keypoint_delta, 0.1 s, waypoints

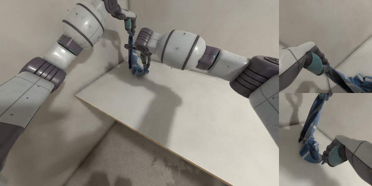R 45 361 635, 2 100 8, 30 -8 95, 0, tips 19 55 151, 31 64 155, 6 61 151. L -55 184 797, 9 92 38, -60 35 -72, 0, tips 20 -46 153, 31 -62 155, 8 -61 154. Base. Head 10 45. Camera 501, 0 71 71, 100 0 0

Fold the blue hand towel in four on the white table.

R523476488496499493497500493t506529485i497475488m500494497 L506496489502503494502503495t506465484i497524489m499510495 B500500500
